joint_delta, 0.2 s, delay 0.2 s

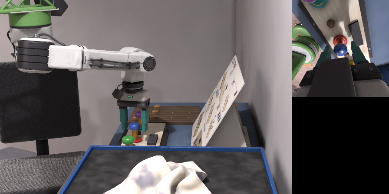R joints 112 99 -97 116 -85 79 145, 547 -309 69, 0 0 -100, 62 -79 0, 60. Torso joints 355. Base. Camera -185 -1632 572, 49 83 -26, 86 -51 -3

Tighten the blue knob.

R504519524499528513495500 B500500500
